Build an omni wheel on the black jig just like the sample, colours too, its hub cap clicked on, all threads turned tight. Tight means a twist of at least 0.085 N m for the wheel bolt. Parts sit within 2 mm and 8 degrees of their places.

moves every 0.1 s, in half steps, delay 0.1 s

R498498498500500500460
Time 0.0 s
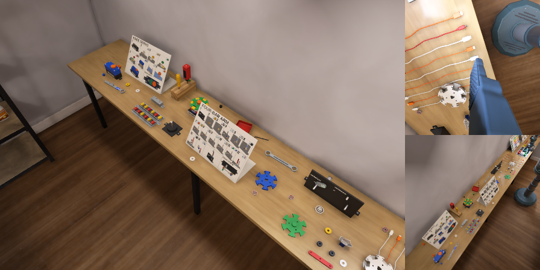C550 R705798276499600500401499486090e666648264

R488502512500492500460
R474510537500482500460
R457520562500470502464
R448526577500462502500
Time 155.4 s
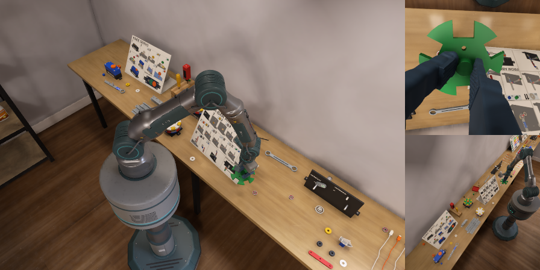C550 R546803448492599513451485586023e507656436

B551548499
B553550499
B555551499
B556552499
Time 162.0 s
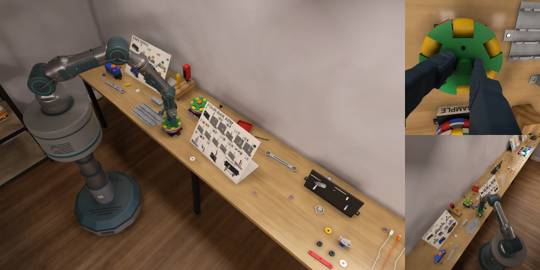C550 R447831565492599514451484586026e399689547

R460480581495458497490
R450500605493448495500
R452504605493446495500
R453504599495448495500
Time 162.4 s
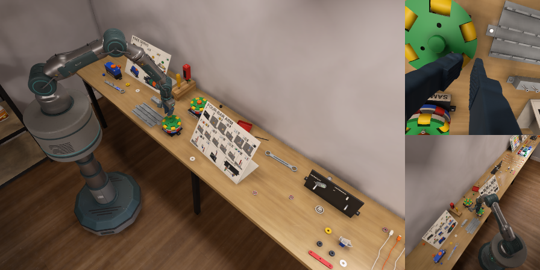C550 R441826579492599509432488572016e395683558

R455504596495448495500
R455504598497448492500
R453506601497448492500
R453506599499450492500
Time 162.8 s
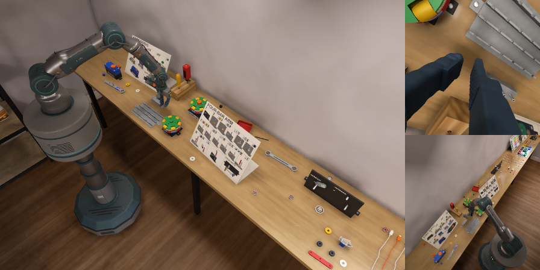C550 R432828599494600502410494542016e389684574

R456508594499452494500
R464518577501460494500
R472528555501470496500
R486530529502484498500
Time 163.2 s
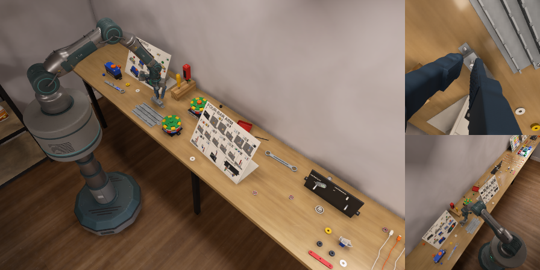C550 R424830618499600499401499510016e381686587

R495526509
R498516498
hold
hold
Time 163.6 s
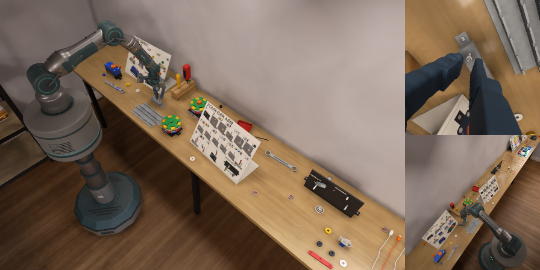C550 R422836622500600500400500503016e381692591

R497496496500500500500
R499500496
R501510496
R502522498
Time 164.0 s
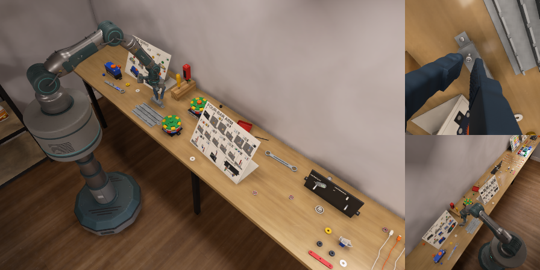C550 R422837622500600500400500503016e381692591

R502524498
R500522498
R497518496
R497516496
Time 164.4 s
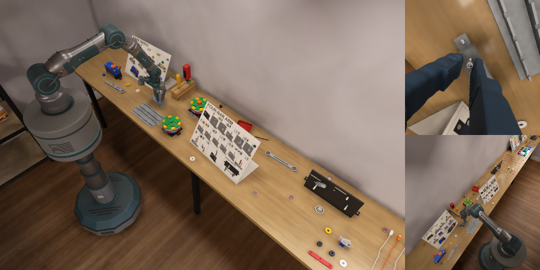C550 R423842622499600499400499503016e382696591

R500508498
R500502498
hold
R498496498502500500484
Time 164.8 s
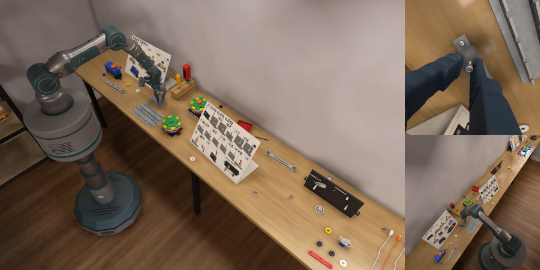C550 R423844622500600499400500503016e382699591

hold
hold
hold
hold
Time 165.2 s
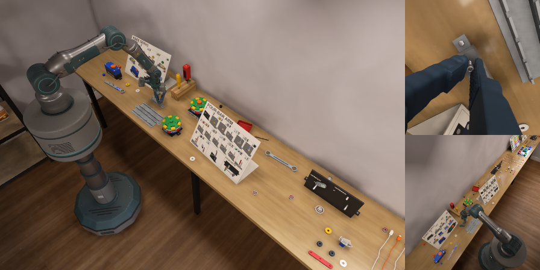C550 R423844622500600500400500503008e382698591

hold
R498468498
R499438494500498500500
R506418475500492500500
R514422447498482500500
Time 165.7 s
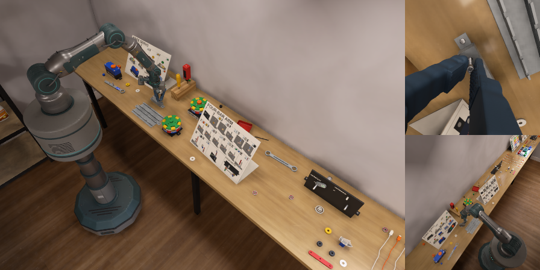C550 R423838622500600500400500503008e382693590

R524442421498474502500
R527464404498468502500
R530478396498464502500
R530480396498462500500
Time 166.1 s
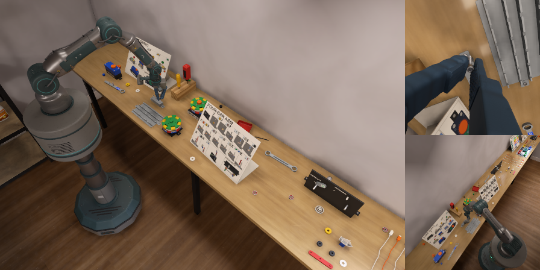C550 R427827608499600500401499486008e384682581

R530480396498464500500
R530480396498464500500
R531480394498464500500
R532480396498464500500
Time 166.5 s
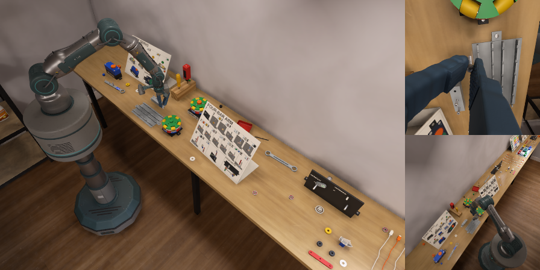C550 R434823587498600500408498460008e389677568

R528482396498464500500
R526484401496464501500
R524494413496470501500
R519508432498476500500
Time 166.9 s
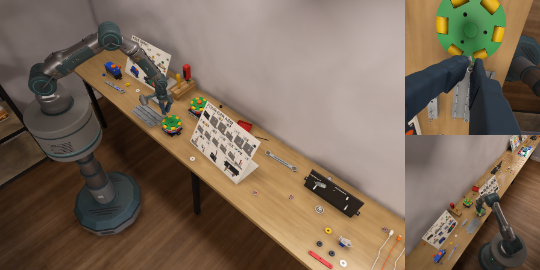C550 R440820567498600499422498438008e392675554

R510520462
R504524485
hold
R498504500
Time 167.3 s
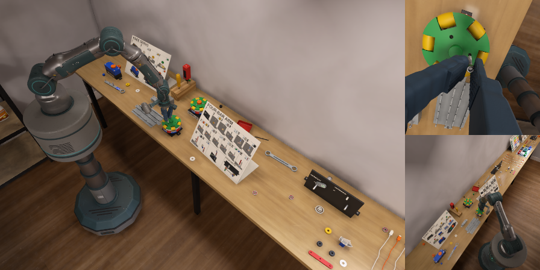C550 R443823557497600498429497430008e395678549

hold
R496498499
hold
R498504498498498502500
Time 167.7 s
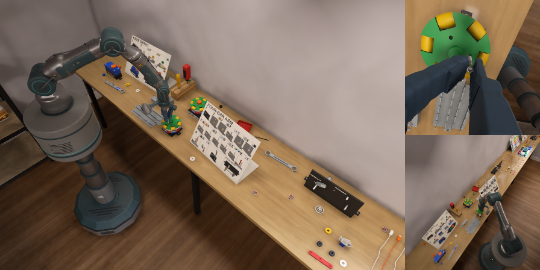C550 R443824558498600498428497430008e395679549

R498510498497498505500
R498512498
R500510500
R498504498
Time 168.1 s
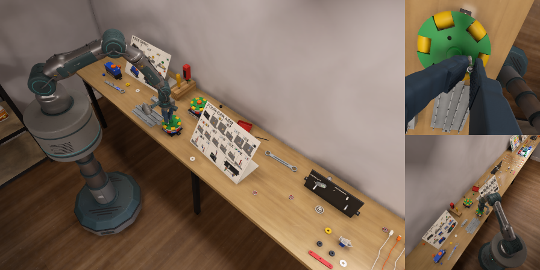C550 R443826558496600496429494430008e396681550

hold
hold
hold
R498508498
R498518498
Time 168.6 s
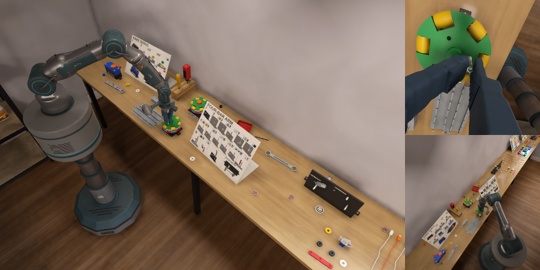C550 R443827557496600496429494430008e396682550

R498524498
R500520500
R500510500
hold
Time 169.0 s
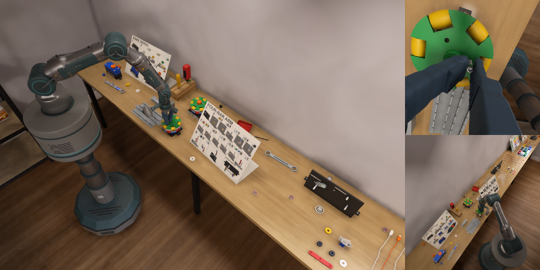C550 R443831558496600496429494430008e397685550

R498498498
hold
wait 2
R498498498500500500510
R498498498500500500507
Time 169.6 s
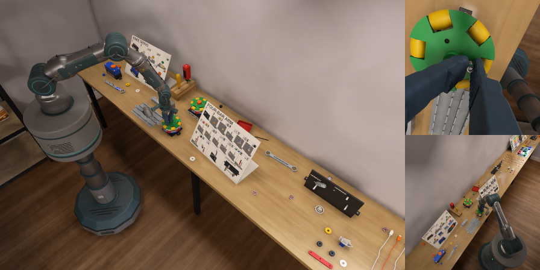C550 R443832558496600496429495430008e397686550

hold
hold
hold
R495502497
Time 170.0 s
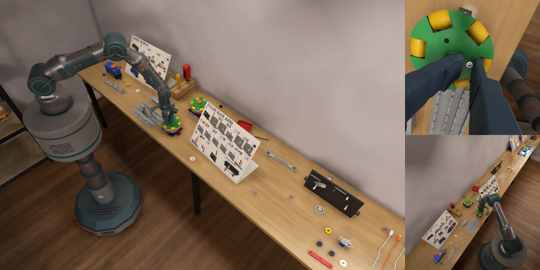C550 R443831558496600497429495430014e397685550

hold
hold
hold
R506506485509500492492
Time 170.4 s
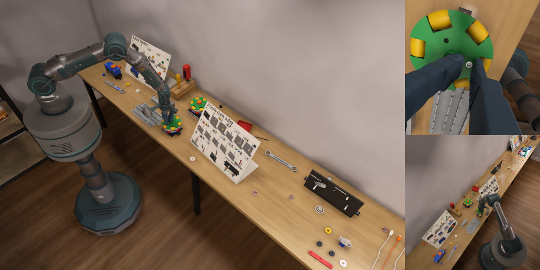C550 R443831557496600497429495430015e397685550

R514510473514500486500
R521508480510500488500
R521500505
R508500523
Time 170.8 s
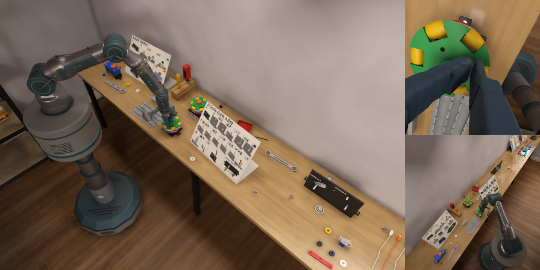C550 R445833555503600503429504429003e398685546

R491500530
R482500537
R478500538
R477502522
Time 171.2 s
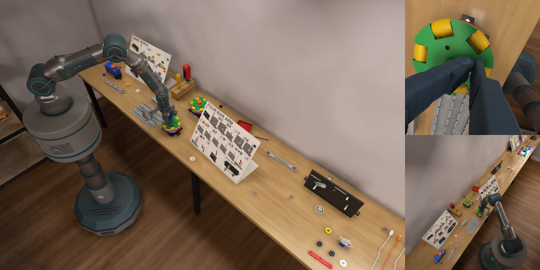C550 R444832557502600502429503429003e397685548

R484502499
R504500475
R522500462
R533500476
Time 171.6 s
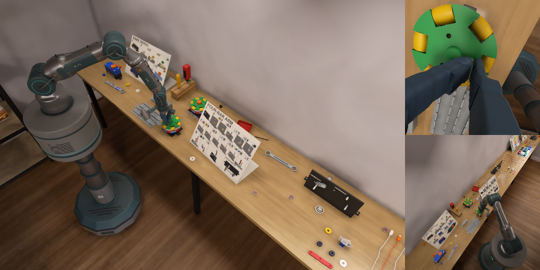C550 R442833558503600503430504429003e397683548

R527500502
R505500521
R493500532
R484500539
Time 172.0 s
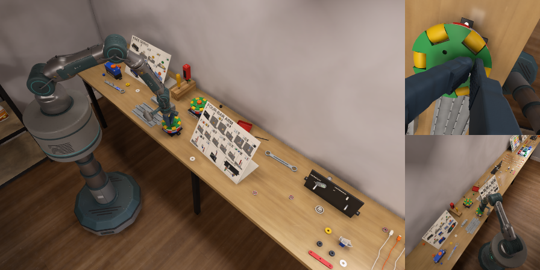C550 R446833555502600503429503429003e398685546

R480500538
R477502522504500497500
R482502499
R502500475
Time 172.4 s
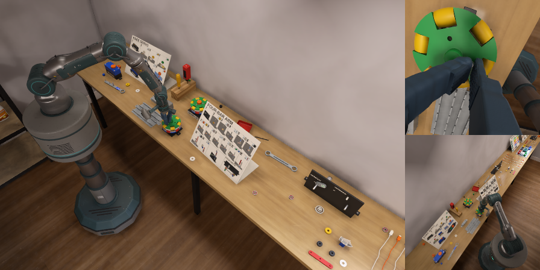C550 R442832559503600503429504429003e397684549

R522500462
R533500476
R527500502
R505500521
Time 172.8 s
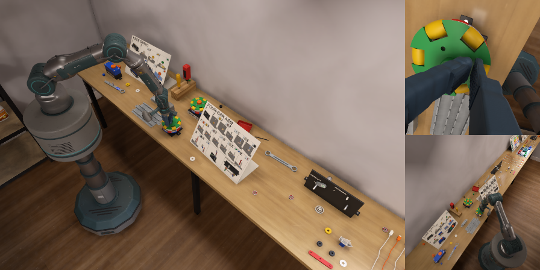C550 R445833555502600504429505429003e398685545

R491500532
R482500539
R478500538
R477502522
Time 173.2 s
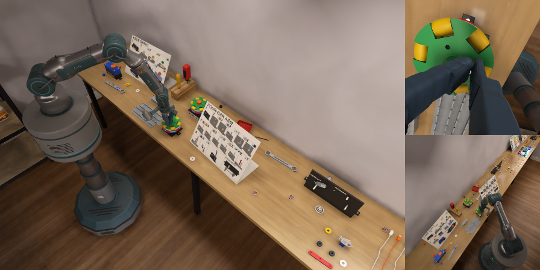C550 R444832557502600503429504429003e397685548

R484502499
R504502475
R522500462
R533500476
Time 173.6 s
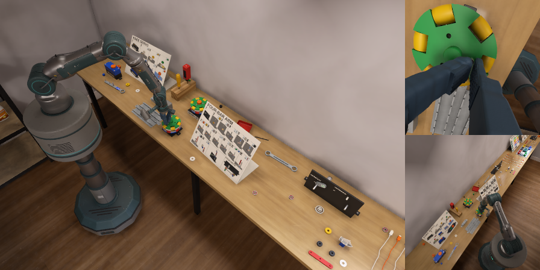C550 R442833558503600503430505429003e397683548

R525500504
R505500521
R493500532
R484500539
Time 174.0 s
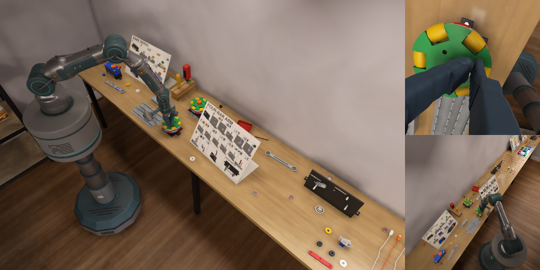C550 R446833555502600503429504429003e398685546

R480500538
R477502522
R482502499
R504500475
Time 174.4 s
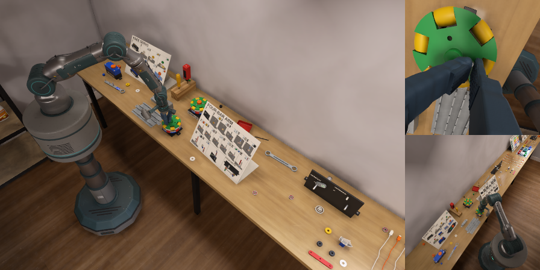C550 R442832559503600503429504429003e397684549

R522500462
R531500479
R525500504
R504500524
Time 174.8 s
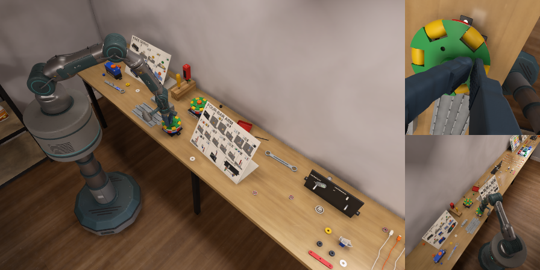C550 R446833555503600504429505429003e398685545

R491500532
R484500539
R478500538
R477502522
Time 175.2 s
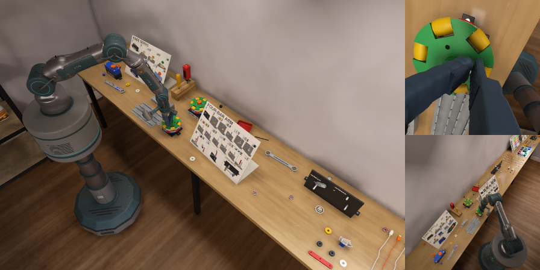C550 R444832557502600503429504429003e398685548

R484502499
R504500475
R522500462
R533500476
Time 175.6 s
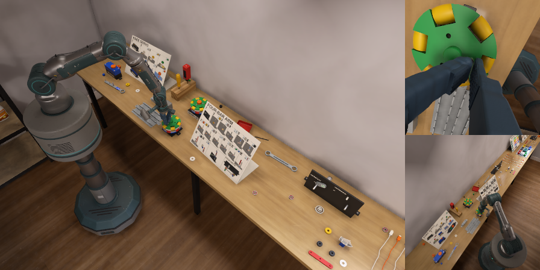C550 R442833558503600503430504429003e397683548

R525500504
R504500524
R491500532
R482500539
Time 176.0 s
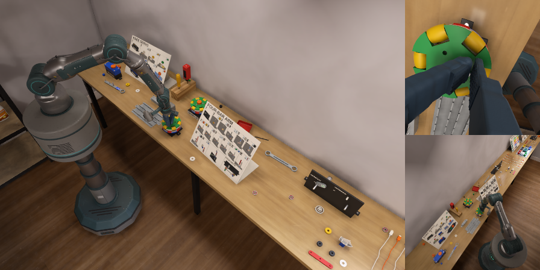C550 R446833555502600504429504429003e398685546

R478502540
R477502522
R484502499
R504500475
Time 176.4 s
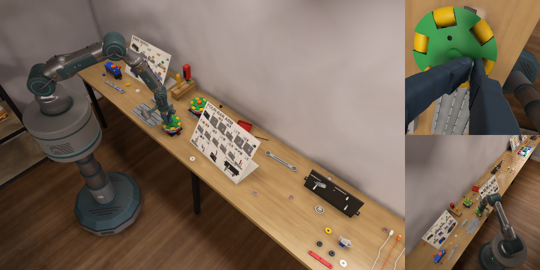C550 R442833559503600503429504429003e397684549

R523500464
R531500479
R525500504
R504500522
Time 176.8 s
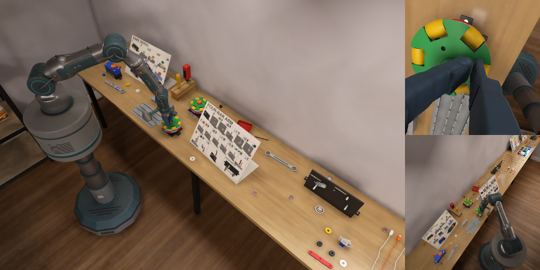C550 R446833555503600504430505429003e398685545

R493500532
R484500539
R480500538
R477502522
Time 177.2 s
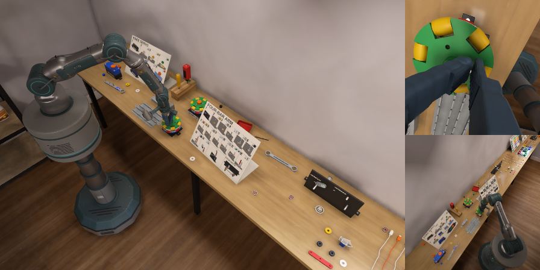C550 R444832557502600503429504429003e398685548

R482500501502500498511
R492496491498500502500
R502492488495500507500
R507490491
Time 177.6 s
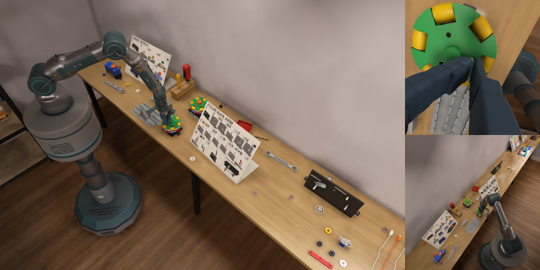C550 R441833559502600502429503429005e397683549

R503494495498500502500
R498498498
hold
hold
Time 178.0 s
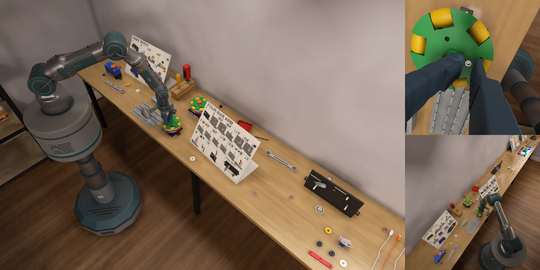C550 R442832557500600500429500429014e397684549

hold
R501494494500484500500
R505494491500468500500
R509496491500460500500
R510504496500464500500
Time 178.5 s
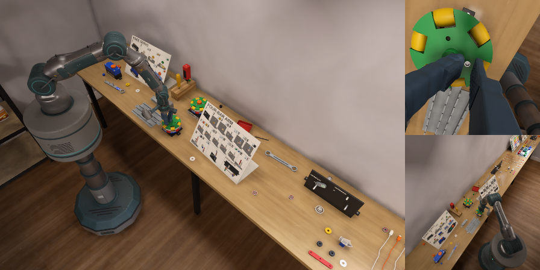C550 R443831557500600500437500422014e397683548

R511504506500476500500
R511502516
R505502521
R502502528500502498500
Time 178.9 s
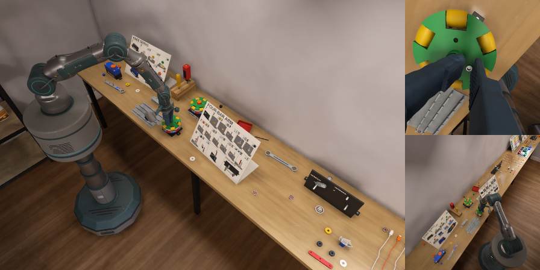C550 R445832557499600500452499412013e398685548

R501504528502510498500
R499506529502516498500
R500506526502520498500
R500506526504522497500
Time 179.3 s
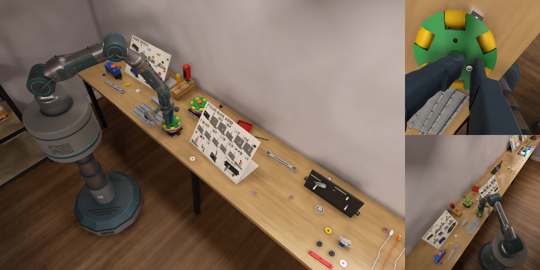C550 R445831557499600499447498415014e397685550

R502506526504522499500
R504506526506522499500
R506506527506522499500
R506508527506522497500
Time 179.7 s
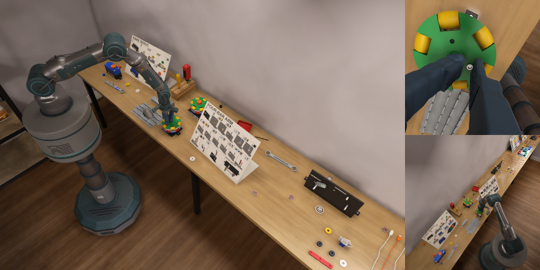C550 R444831558499600498436497424014e397685550

R508508527504522497500
R510508525504522497500
R512506524506522497500
R514506522506522497500
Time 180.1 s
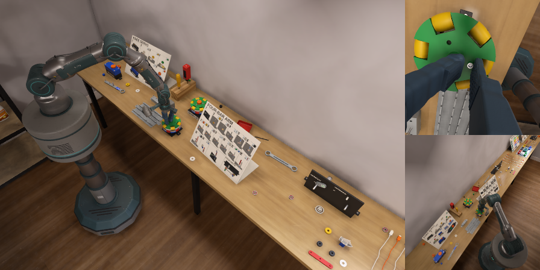C550 R443831558499600497425497434014e397686551

R516506522506522497500
R517506519506520497500
R519508519505520495500
R519508517503522495500
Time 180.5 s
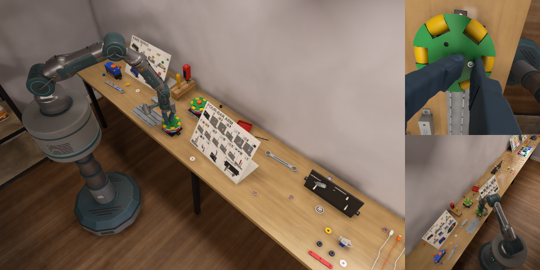C550 R443831559498600498416497446013e397686551

R521506517503522495500
R523506515503522495500
R522506513503522495500
R522506513503522495500
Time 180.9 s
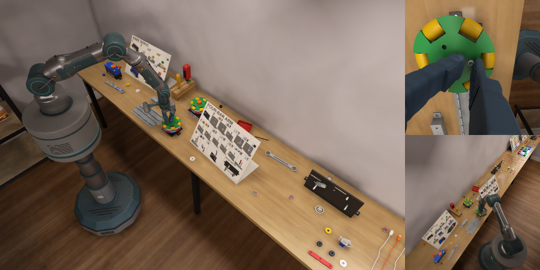C550 R443831559498600498409497459013e397686551

R524506510503522495500
R524506510503520493500
R524506508503520493500
R523506506503520493500
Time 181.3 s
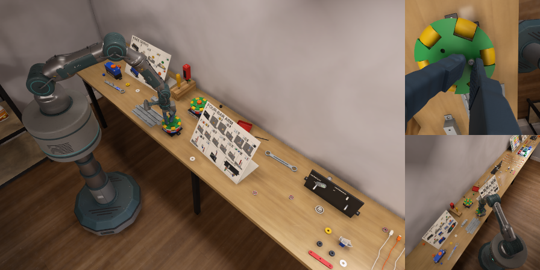C550 R443831560497600499404497473012e397686551

R523506506501514496500
hold
R523506504
hold
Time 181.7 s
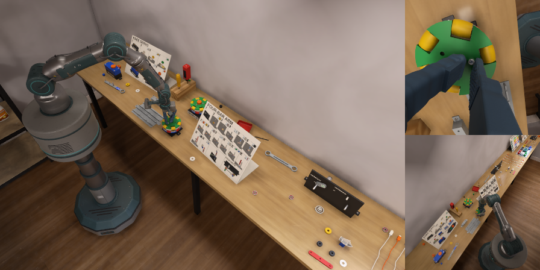C550 R444831560497600499402497482012e398686551

R521506503
R512504496
R500502490
R492498489
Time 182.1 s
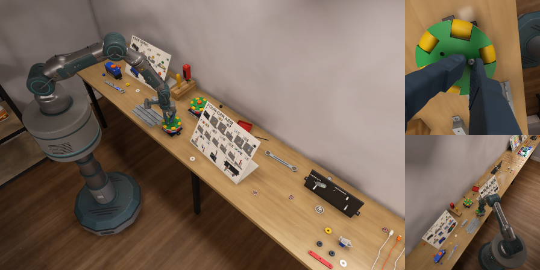C550 R444832560498600500402498482012e397686550

R489494492
hold
R492494499
hold
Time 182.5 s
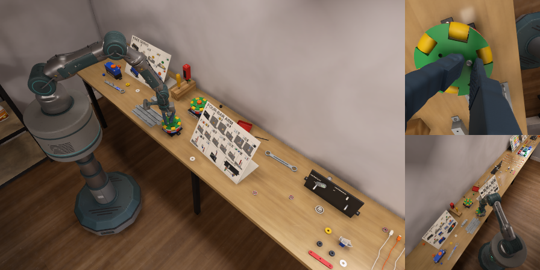C550 R443831559500600500402500482014e397683550

hold
R498496490500472500500
R499496484502440500500
R501496484502424500500
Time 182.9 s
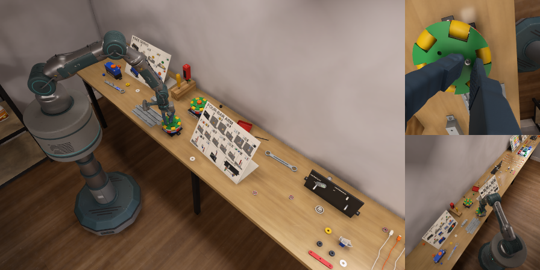C550 R442831558500600500405500470014e397683549

R502498489500424498500
R503498493498424498500
R501498496498424500500
R508502497500424500500
